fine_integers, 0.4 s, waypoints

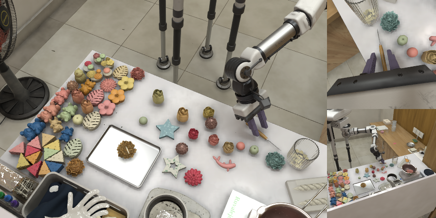R 829 -122 779, 52 25 -82, 42 -91 -2, 32. Camera 1211 -548 1681, -51 14 -85, 30 95 -2
82859,-12194,77896,-27995,-6038,-8860,3195

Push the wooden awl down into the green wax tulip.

82928,-12170,76787,-27993,-6026,-8880,3195
